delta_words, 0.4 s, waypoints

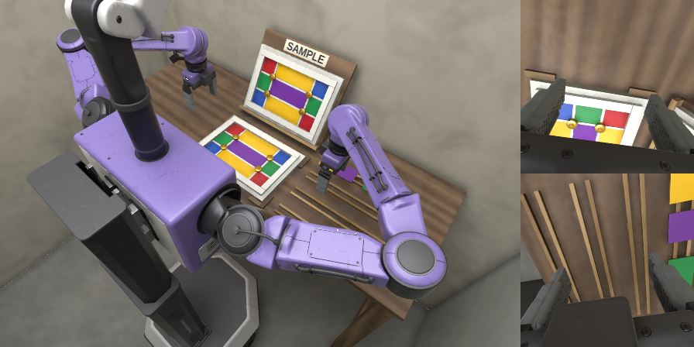R 203 687 527, 0 100 0, 63 0 77, 94. L -198 687 871, 1 100 0, 63 0 77, 94. Base. Camera 819, 0 79 62, 100 0 0

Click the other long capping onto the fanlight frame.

R right 0 L left 1 away 3 tipaway 0 B500500500
